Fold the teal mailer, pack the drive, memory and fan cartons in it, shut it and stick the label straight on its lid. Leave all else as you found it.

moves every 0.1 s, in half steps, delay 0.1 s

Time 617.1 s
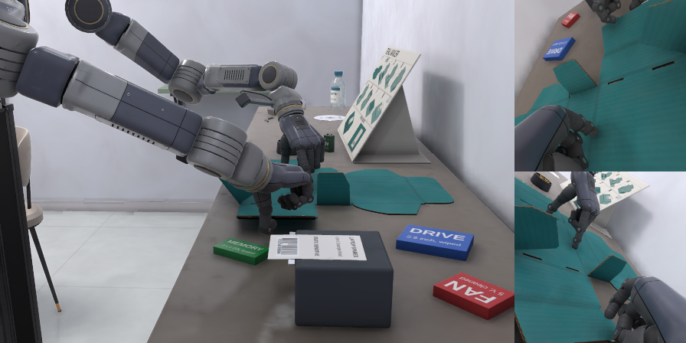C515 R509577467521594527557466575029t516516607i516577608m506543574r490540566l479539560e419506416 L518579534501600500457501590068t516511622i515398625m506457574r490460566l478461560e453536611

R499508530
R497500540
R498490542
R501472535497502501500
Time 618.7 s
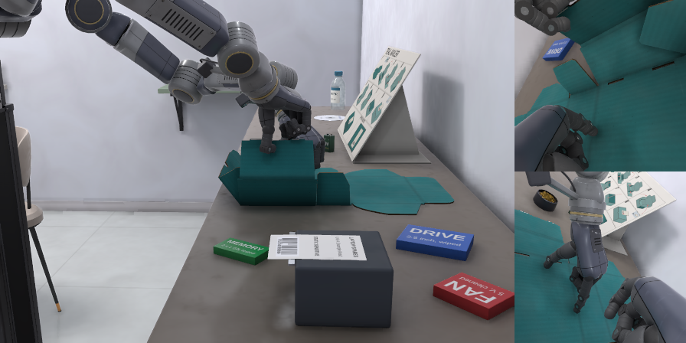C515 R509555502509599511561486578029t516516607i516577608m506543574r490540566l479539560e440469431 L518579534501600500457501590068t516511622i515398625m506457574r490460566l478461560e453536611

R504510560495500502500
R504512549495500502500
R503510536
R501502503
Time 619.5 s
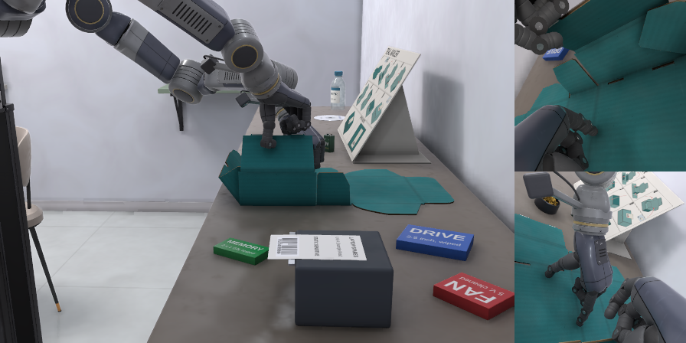C515 R510554505509599511561486578029t516516607i516577608m506543574r490540566l479539560e444466437 L518579534501600500457501590068t516511622i515398625m506457574r490460566l478461560e453536611

R494518412513500490500
R497506426510500491500
R499486442509500493500
R500468468e465504480
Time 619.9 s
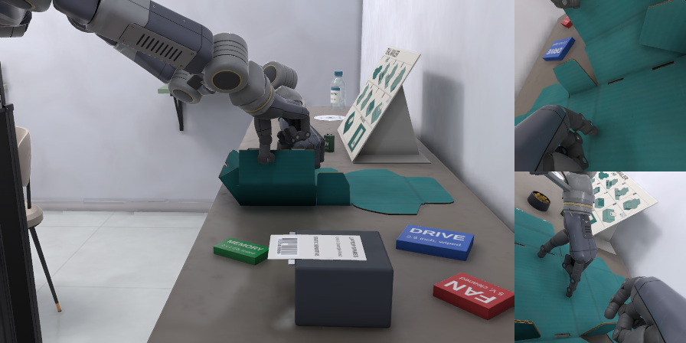C515 R509555488516597519560475576029t516516607i516577608m506543574r490540566l479539560e429481420 L518579534501600500457501590068t516511622i515398625m506457574r490460566l478461560e453536611

R500460489e481480493
R501472498e492478499
R502492501e497486501
hold
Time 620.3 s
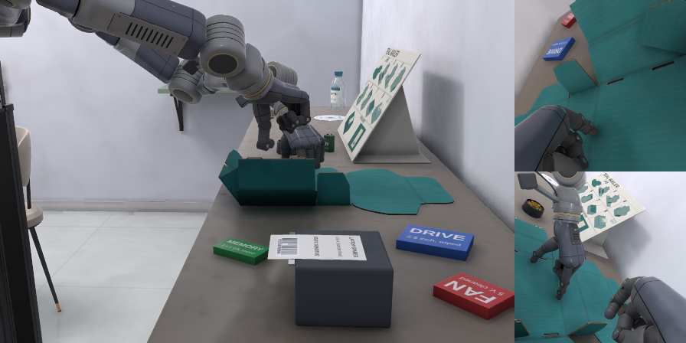C515 R508548485517597520559474576029t516516607i516577608m506543574r490540566l479539560e424480417 L518579534501600500457501590068t516511622i515398625m506457574r490460566l478461560e453536611

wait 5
Rt500499502i500502503m500500502
Rt502494510i501509512m499502516
Rt502485516i502519516m498517537
Rt499477513i504522511m499549545
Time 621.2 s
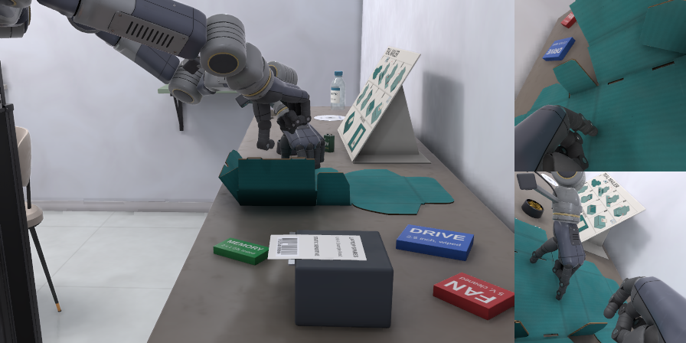C515 R509548485516597520559474576033t517514611i516582613m506543580r490540566l479539560e424480417 L518579534501600500457501590068t516511622i515398625m506457574r490460566l478461560e453536611

Rt497481506i505513505m501557531
Rt499489500i505504501m502538510
Rt499495499i504503500m501519501
hold
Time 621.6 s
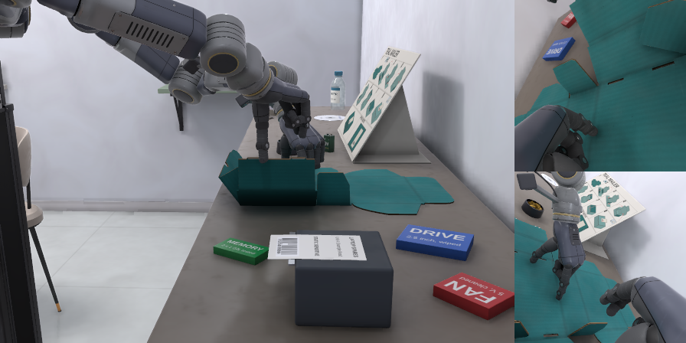C515 R509548485516597520559474576095t516491624i522603625m506599626r490540566l479539560e424480417 L518579534501600500457501590068t516511622i515398625m506457574r490460566l478461560e453536611

hold
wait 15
Li502510503
hold
hold
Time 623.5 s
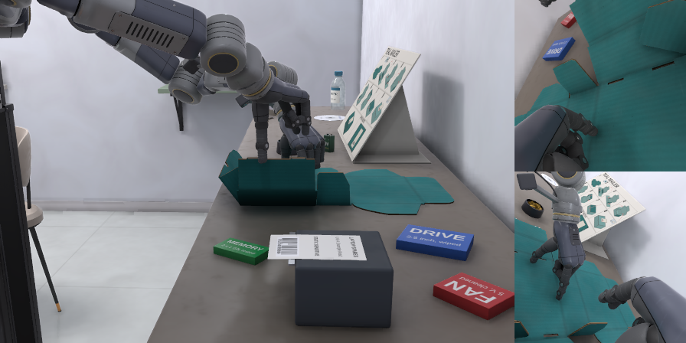C515 R509548485516597520559474576096t515488623i524604625m506606626r490540566l479539560e424480417 L518579534501600500457501590068t516511622i515398625m506457574r490460566l478461560e453536611

hold
R500502500
Li501508502
hold
Li501507501
Li501506501
hold
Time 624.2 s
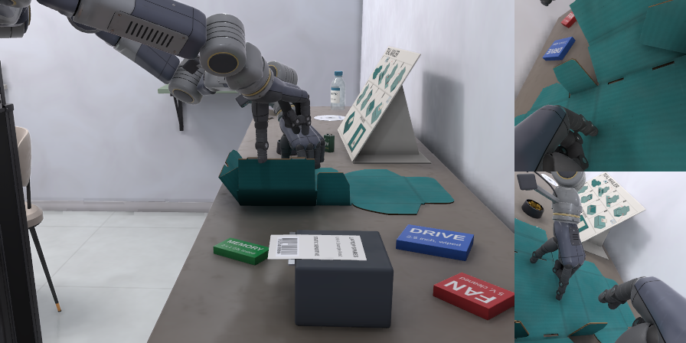C515 R508548485516597520559474576096t515488623i524604625m506606626r490540566l479539560e424480417 L518579534501600500457501590068t516511622i516398625m506457574r490460566l478461560e453536611

hold
Li501508502
Li501509502
hold
Li501510503
Li501511503
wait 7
Li501510502
hold
hold
hold
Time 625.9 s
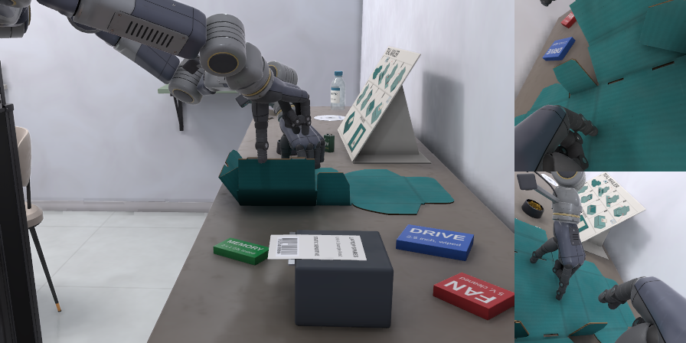C515 R508548485516597520559474576096t515488623i524604625m506606626r490540566l479539560e424480417 L518579534501600500457501590068t516511622i515398625m506457574r490460566l478461560e453536611

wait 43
Li500511502
hold
hold
hold
hold
hold
hold
Li501510503
hold
hold
hold
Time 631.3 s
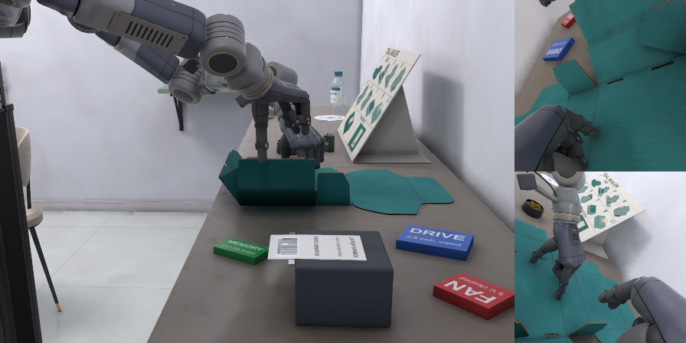C515 R508548485516597520559474576096t515488623i524604625m506606626r490540566l479539560e424480417 L518579534501600500457501590068t516511622i515399625m506457574r490460566l478461560e453536611

Li502510502
Li502509502
hold
Li501509502
hold
hold
hold
Li501510502
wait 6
L492504503t501490503i501512503
L491476507t500487503i500510502
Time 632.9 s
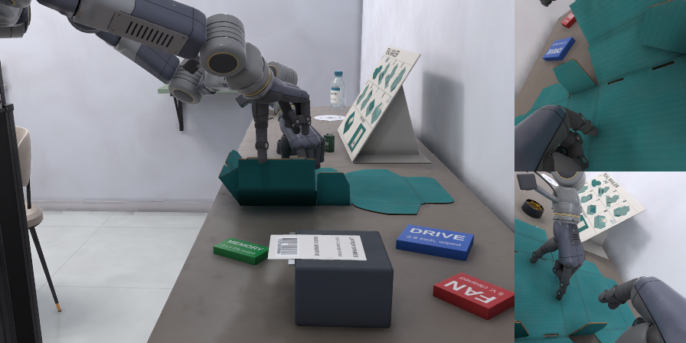C515 R508548485516597520559474576096t515488623i524604625m506606626r490540566l479539560e424480417 L518579534500600500457500590068t516510623i515398625m506457574r490460566l478461560e453536611

L480446524503496503500t498490501i500506500
L461428543500494500500t498496500
L440446564496490500500t499498499i500500499e460504562
L430472580495488502500t500496500i500504500
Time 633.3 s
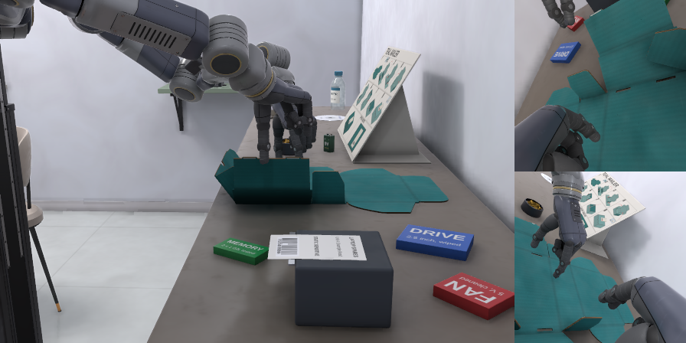C515 R509548484516597521559474576096t515488623i524604625m506606626r490540566l479539560e424480417 L512568541499600500454499589051t515498625i515407626m506457574r490460566l478461560e451535617

L427486585495488502500t500484500i500517501m500500497r500500498l500500498
L428490583495488502500t500501500i500501500m500500501r499500500l501500500
L431492580494484504500m500500501r500500501
L439496573491478505500l500500501e411530525
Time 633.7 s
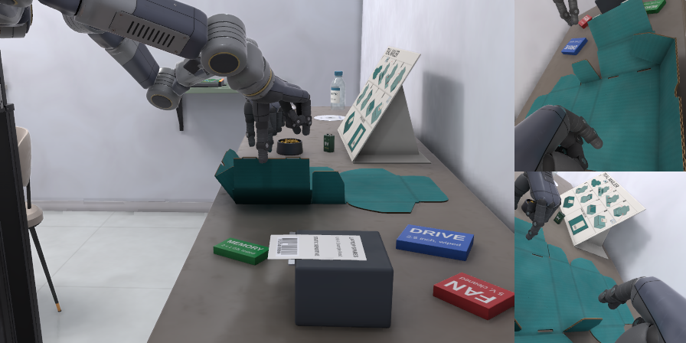C515 R509548485516597520559474576096t515488623i524604625m506606626r490540566l479539560e424480417 L497564559499600496445503583041t515492625i515415626m506457574r490460565l479461559e433542630

L457502549487470506500e421530505
L476512527485464505500e435534485
L489516513484462507500
L493518506483462506500
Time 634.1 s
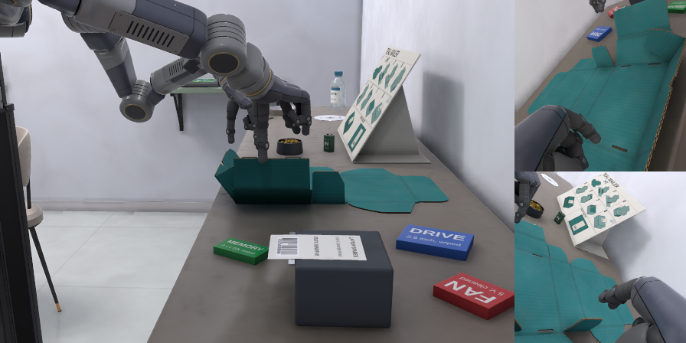C515 R509548485516597520559474576096t515488623i524604625m506606626r490540566l479539560e424480417 L489564568498599485426509567049t515497625i515410626m506457574r490460566l478461560e414550630

L496518505483462504500
L497518503483462504500
L496520500483462504500
L496520500485462505500e456528431
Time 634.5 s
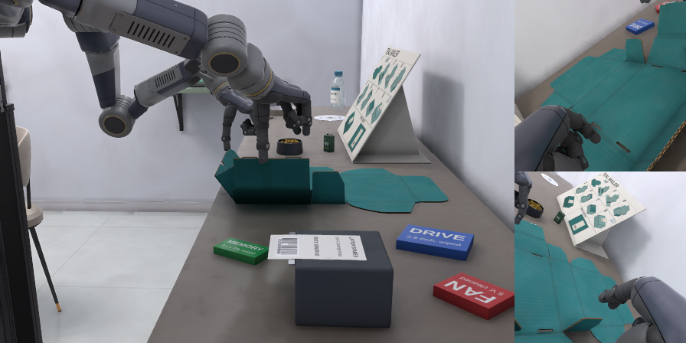C515 R509548485516597520559474576096t515488623i524604625m506606626r490540566l479539560e424480417 L489567568501596471410513541049t515497625i515410626m506457574r490460566l478461560e402559619

L497518501485464505500e462522427
L497518501486466503500e466516428
L498518499488466504500e468504477
L497516501486464503500e472486549
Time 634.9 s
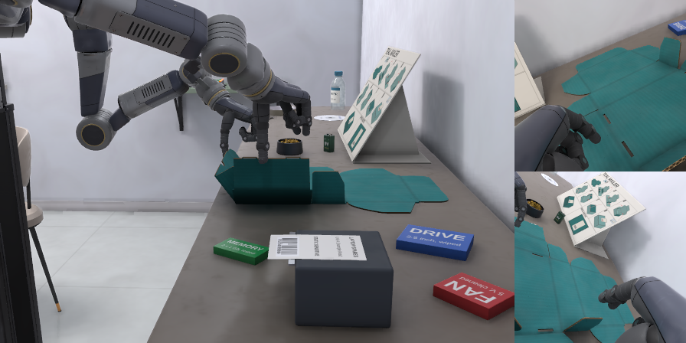C515 R509548484516597520559474576096t515488623i524604625m506606626r490540566l479539560e424480417 L489571567507592461402513513049t515497625i515410626m506457574r490460566l478461560e392564602

L493518502486468503500e479476575
L494516500486474503500e488478558
L496512499490482503500e496488531
Le502496512
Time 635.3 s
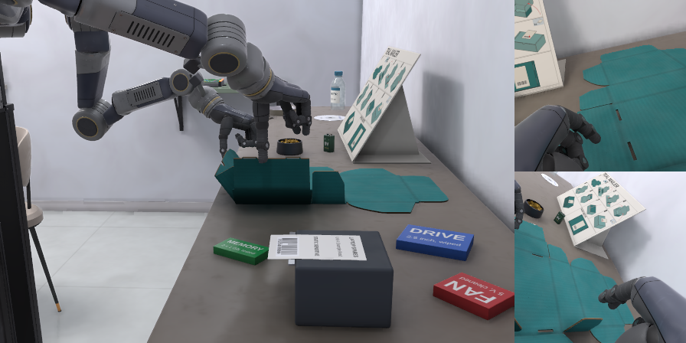C515 R509548485516597520559474576096t515488623i524604625m506606626r490540566l479539560e424480417 L489573567514588455401511490049t515497625i515410626m506457574r490460566l478461560e387560614

L498502499500498500500
hold
hold
R499500504501500498500
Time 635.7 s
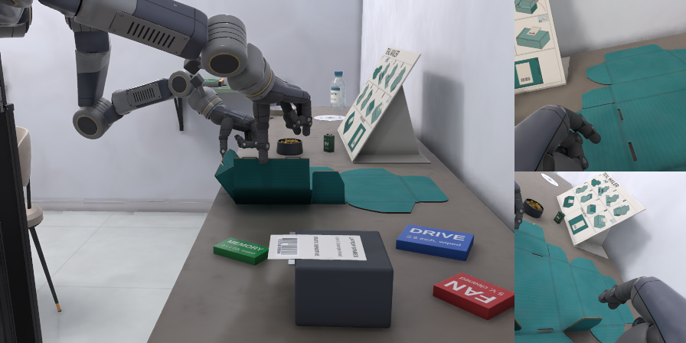C515 R509548484516597520559474576096t515488623i524604625m506606626r490540566l479539560e424480417 L489574567515588455401511487049t515497625i515410626m506457574r490460566l478461560e387559616

R502500512503500497500
R508500523509500495500e509508504
R514498536513502490500e513514505
R519496549518504488500e517522507
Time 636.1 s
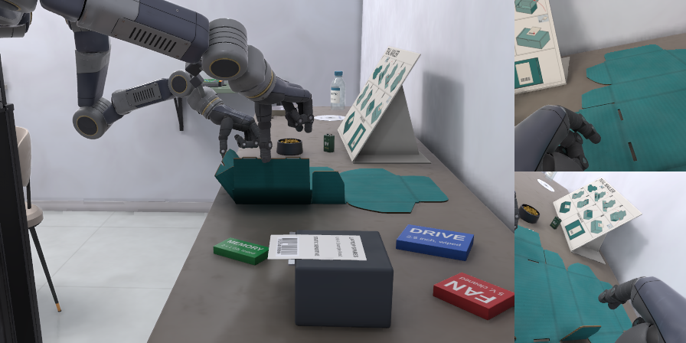C515 R511548488519595525559469575096t515488623i524604625m506606626r490540566l479539560e425481417 L489574567515588455401511488049t515497625i515410626m506457574r490460566l478461560e387559616

R523496556521508485500e519532507
R526500560521512485500e519542507
R528508560522516487500e525550514
R527520556521522491500e524550516
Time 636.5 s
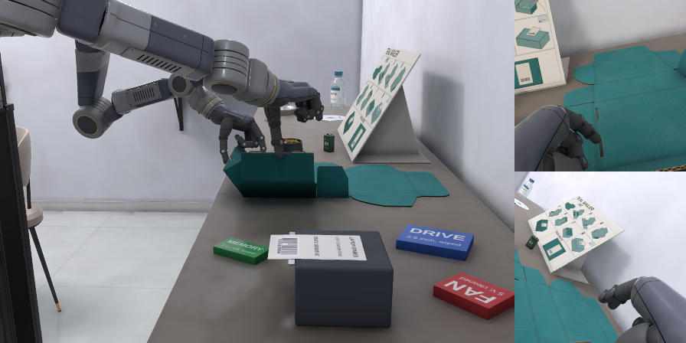C515 R517547501531587537559451564096t515487623i524604625m506606626r490540566l479539560e429489419 L489573566515588455401511488049t515497625i515410626m506457574r490460566l478461560e387559616

R525530551515528495500
R529526542505530498500
R539506526497532497500e524548527
R544490513491532496500e519550527
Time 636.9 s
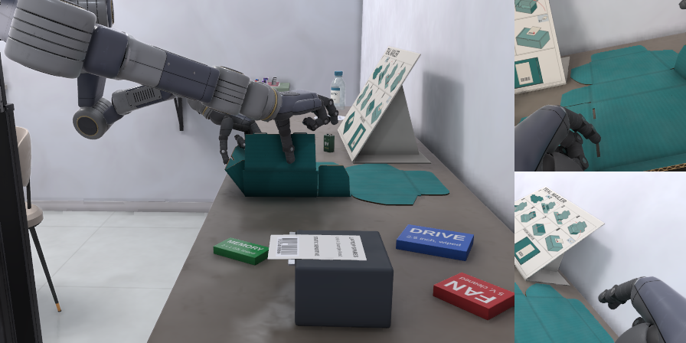C515 R524551511542583537569445546096t515487623i524604625m506606626r490540566l479539560e434501424 L489574567515588455401510488049t515497625i515410626m506457574r490460566l479461560e387559616

R533494504483528504500e519546529
R516504504480522513500e518542531
R493518508480512522500t501501500e516540530
R475526514480502529500e514536529
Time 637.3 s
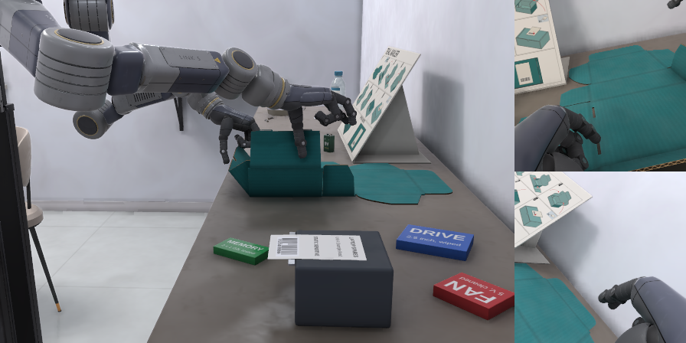C515 R530551512541589518581455538096t514487623i524604625m506606626r490540566l479539560e438512430 L489574567515588455401510488049t515497625i515410626m506457574r490460566l479461560e387559616

R459528522481492531500e512534530
R447526526483484532500e510530530
R441524528487478532500t502500500e509528527
R441518528491474529500e506524522
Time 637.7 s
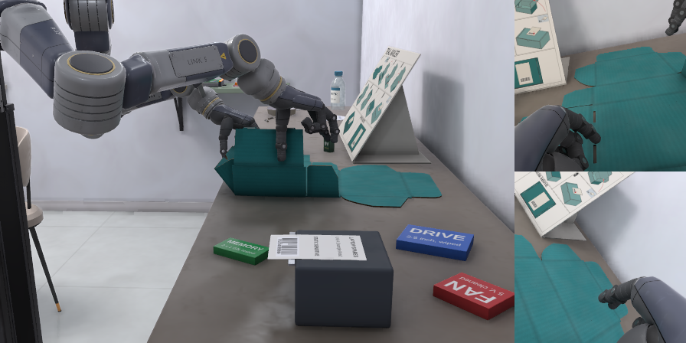C515 R520557516518598508585481549096t514488623i524604625m506606626r490540566l479539560e440521437 L489574567515588455401511488049t515497625i515410626m506457574r490460566l479461560e387559616

R445512524493474523500e505518519
R453506520497478518500e506512517
R466502515499484513500t502501500e504508512
R479502509499490508500e503504508 Lt500499500
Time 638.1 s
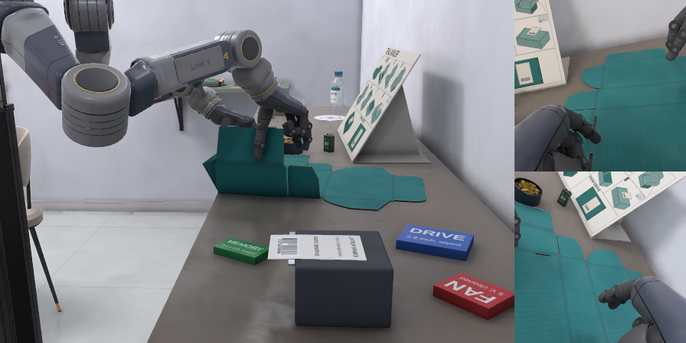C515 R508559521500600505576497565096t515488622i524604625m506606626r490540566l479539560e441526441 L489574567515588455401511488049t515498624i515410626m506457574r490460566l479461560e387559616

R490502504t501501500
R497500501500498500500t502502500
Rt503504501
Rt502504501
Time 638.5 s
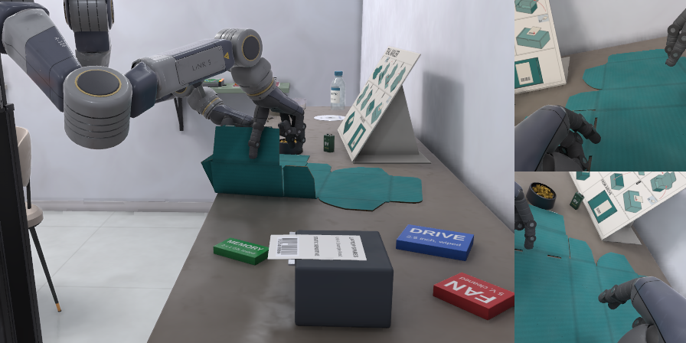C515 R506559522497600505574499568096t516489622i524604625m506606626r490540566l479539560e441527442 L489574567515588455401511488049t515497624i515410626m506457574r490460566l479461560e387559616

R498502499
Rt500504501
Rt500503501
R496500500
Rt500503501
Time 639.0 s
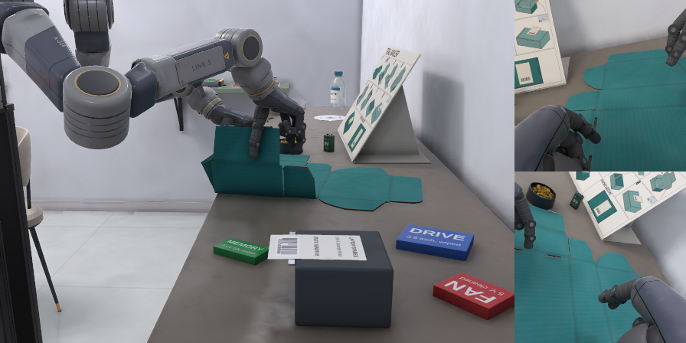C515 R506559522497600505574499568096t516490623i524604625m506606626r490540566l479539560e441527442 L489574567515588455401511488049t515497624i515410626m506457574r490460566l479461560e387559616

hold
R498502499r499500500
Rt499503500
Rt499502500
hold
Rt500502501r501500500
hold
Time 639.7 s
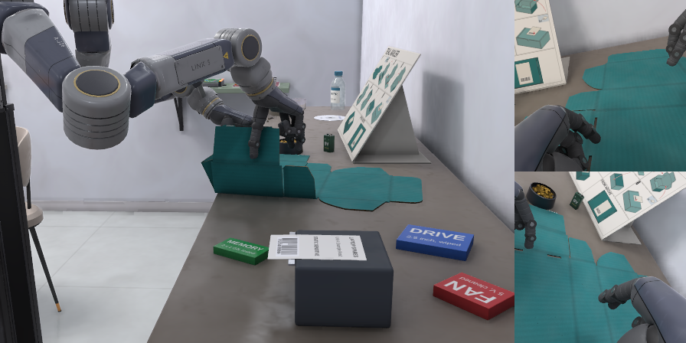C515 R506559522497600505574499568096t515491623i524604625m506606626r489540566l479539560e441527442 L489574567515588455401511488049t515497624i515410626m506457574r490460566l479461560e387559616

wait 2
Rt501502500
hold
Rr499499500
Rt501501500
Lt500501500
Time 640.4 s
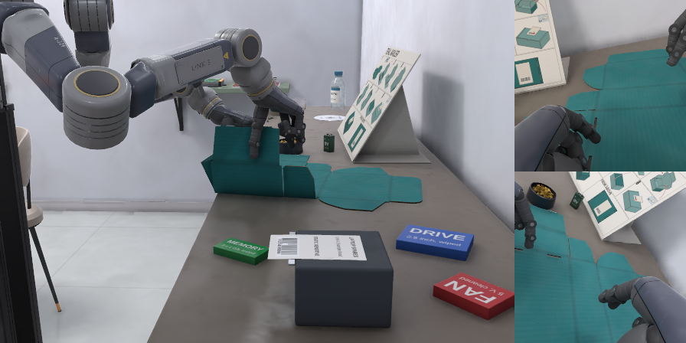C515 R506559521497600505574499568096t515491623i524604625m506606626r490540566l479539560e441527442 L489574567515588455401511488049t515497624i515410626m506457574r490460566l479461560e387559616

hold
Lt500501500
Lt500499500
Rr501500500 Lt500499500
hold
hold
hold
hold
hold
Rr499500500
hold
hold
hold
hold
hold
hold
hold
hold
hold
hold
Lt500501500
hold
hold
hold
Lt500499500
hold
hold
hold
hold
hold
hold
hold
hold
hold
hold
hold
hold
hold
hold
hold
hold
hold
Lt501500500
hold
hold
Rt501501500
hold
hold
hold
hold
Lt500500499
hold
Lt499500500
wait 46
Rt502501500
hold
hold
hold
hold
hold
hold
hold
hold
hold
Rt500501500
hold
hold
hold
hold
hold
hold
hold
hold
hold
hold
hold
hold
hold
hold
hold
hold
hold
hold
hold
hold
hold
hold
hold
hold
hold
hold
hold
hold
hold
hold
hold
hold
Rt500501500
hold
hold
hold
hold
hold
hold
hold
hold
hold
hold
R490504513500506500500
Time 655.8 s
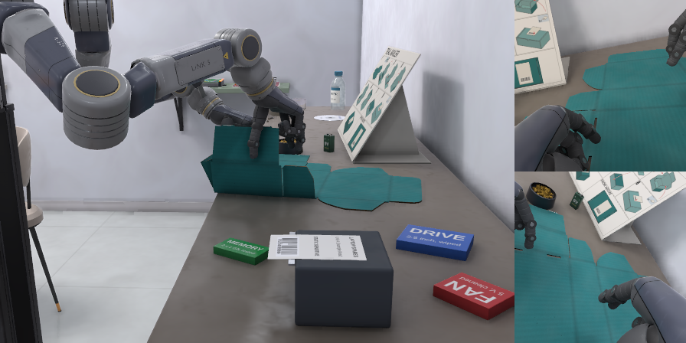C515 R506559522497600505574499568096t516491622i524604625m506606626r490540566l479539560e441527442 L489574567515588455401511488049t515497624i515410626m506457574r490460566l479461560e387559616

R483508528500510500500
R475514542500514500500r501500500
R470518548500516500500
R467520551501518498500 Lt501500500
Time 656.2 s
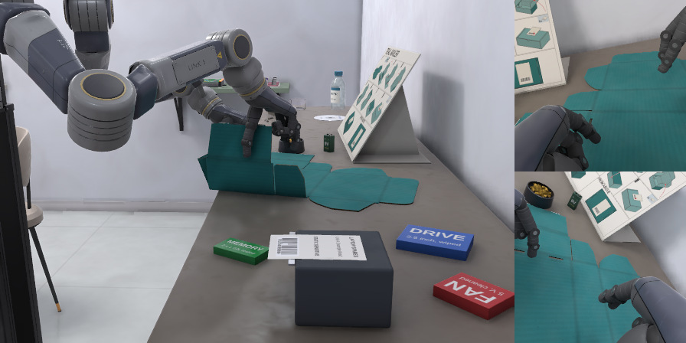C515 R503560528498600505579499561096t515490622i524604625m506606626r490541564l479539560e442528444 L489573567515588455401511488050t514498624i515410626m506457574r490460566l478460559e387559616

R467526551501518498500r500499502
R471538546503514499500r500498503 Lt503496501l500501500
R474552539503512499500e497524523 Lt505493501
R477570530t509508503r501496504e486530514 Lt508492502l500502500
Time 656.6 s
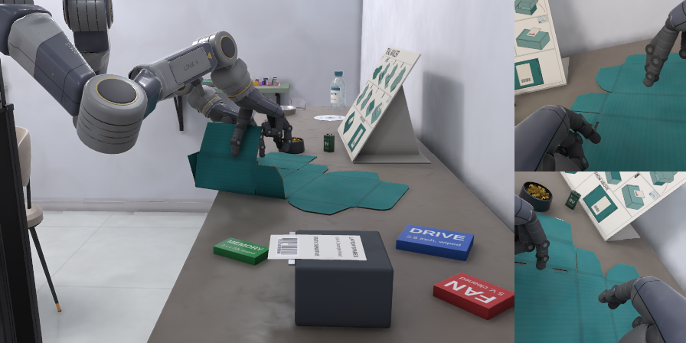C515 R498562536497600504585500552096t508483619i524604625m506606626r489544564l479539560e444531451 L488573568514588455401511489054t509502623i515410626m506457574r490460566l479459559e387559617

R483588521t513512505e471542508 Lt511491502
R485590516t517516507r501492508e464548503 Lt512490502l500503500
R486592509t518522510r501491510e460550499 L505508487t514489502
R503502499502502501500t519526511r501490511e499498497 L503504499500500500500t515488502
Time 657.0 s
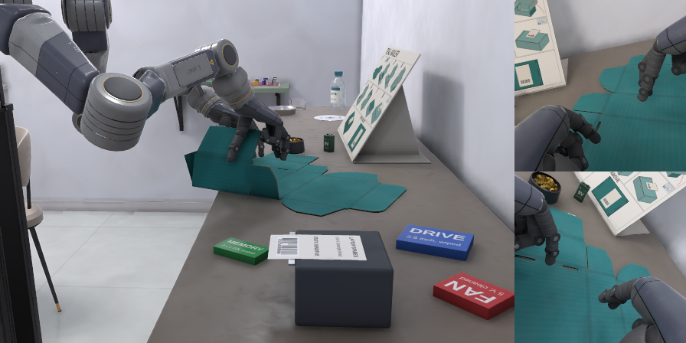C515 R498567538496600500584504553096t502472614i524604625m506606626r489547559l479539560e446531453 L488573568514588455401511491054t508502623i515410626m506457574r490460566l479459559e387558618

Rt520529512r501489513 Lt516487502l499504500
Rt516525509r501494511 L506504496499494502500t515486502
Rt513524507 L501502492t514486502
Rt513525508r500497510
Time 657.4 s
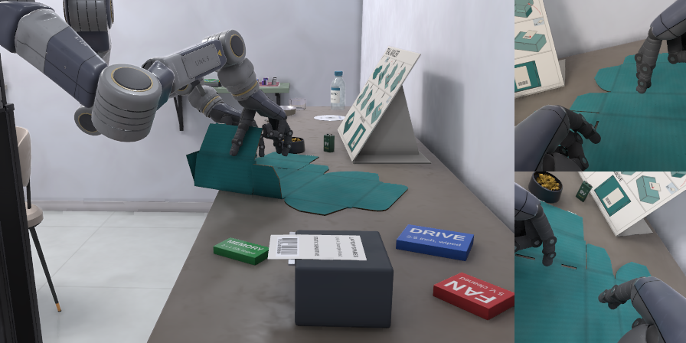C515 R499564538492600498583508554096t510478619i524604625m506606626r490540564l479539560e449527455 L488573569513588455401511494053t512501624i515410626m506457574r490460566l480461559e387557620

Rt514527508r500497510 Lt515484501
Lt515483501
Rr500496510 Lt515482501
R492526499t508514506i500495501m500495500r500498503 Lt515482501
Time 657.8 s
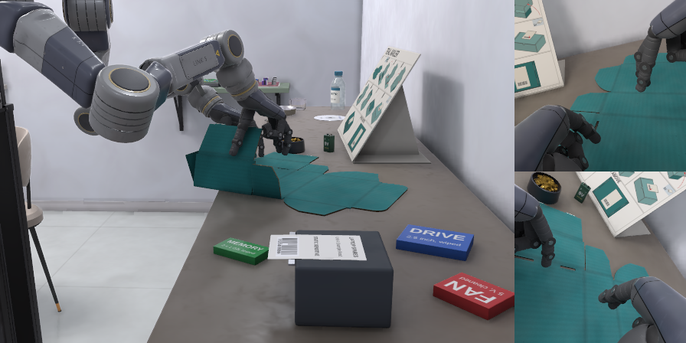C515 R499564538493600498584507554096t510478619i524604625m506606626r490541565l479539560e448528454 L488573569513588455401512494053t513501624i515410626m506457574r490460566l480461560e387557620

R491522496t506511505i500495501r500499501 Lt515481501l498502501
R489514496t505510505i500497500
R486502492507504494500i500502499m500496500 Lt515480501
R482496491507500494500i500504498 Lt514479501
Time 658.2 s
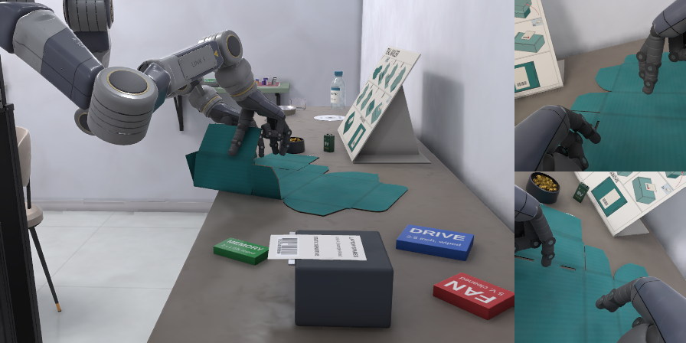C515 R498563537493600499584506554096t510479619i523595627m506601626r490542565l479539560e447528453 L488573569513589456401512495052t513501624i515410626m506457574r490460567l480461560e387557620

R478494489504498495500t505508504i500507498m500496499 Lt514478501l497502500
R477494489504496495500i501509498m501496500
R475498488504494495500m501495500 Lt514477501l496501500
R473502487501490496500t504505502m500495500
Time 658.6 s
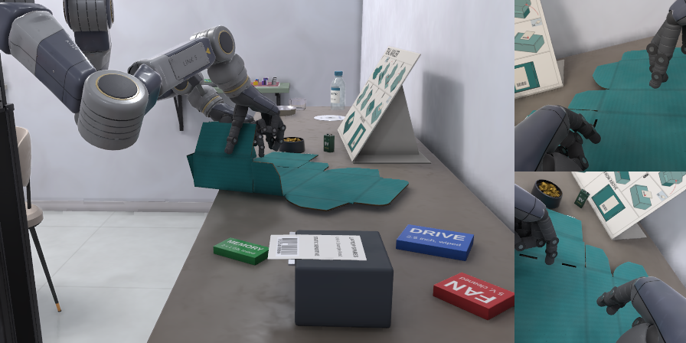C515 R495560534495600501582503557096t511483621i524601626m506596625r490542564l479539560e445529449 L488573568513589456401511494052t513500624i515410626m506457574r490460567l480461560e387557620

R474504485501488496500m500495500 Lt514477501
R475506486501488496500m500495500 Lt514476500r501500500l496502500
R475506486501490496500m500495500
R474504485501490496500m500495500r500499502
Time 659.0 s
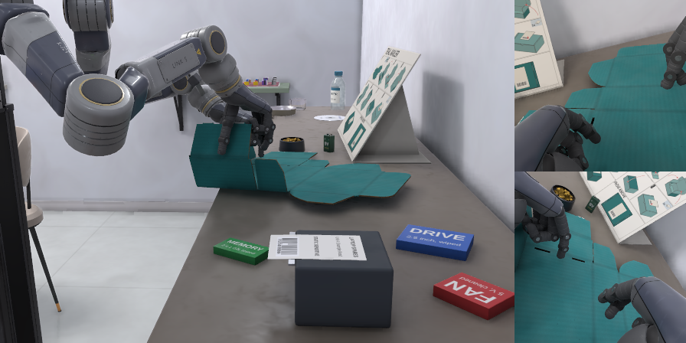C515 R491560530497600501577501564096t513485622i524604625m506589625r490540565l479539560e441530445 L488573568513589456401511494045t515494625i515410626m506457574r491460567l478461560e387557619

R474502485501488496500m500495500
R474504485501488498500m500495500e482498476 Lt511485499
R476502484501488498500m500495500 Lt511486499
R477502482501488496500m500495500 Lt510488500
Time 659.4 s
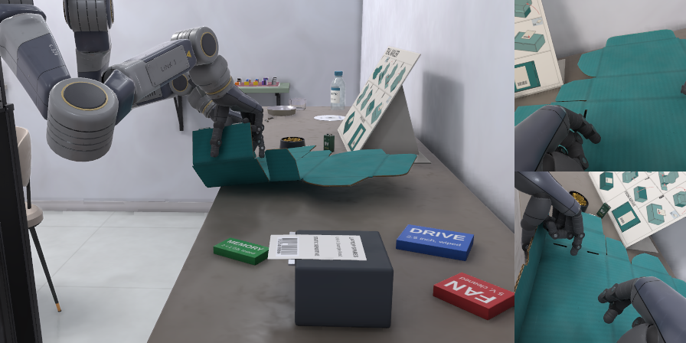C515 R486559527499600502570499571091t514487622i524604625m506583625r490540566l478540559e436531440 L488573568513589456401511493042t516490625i515410626m506457574r491460567l478461559e387558619

R476502484501488496500m500495500 Lt509490500l498502501
R476502484501488498500m500495500 Lt508492500
R476502484501488498500m500495500 Lt507494500
R479500483501490496500m500495500 Lt506496500r501500499l497501501
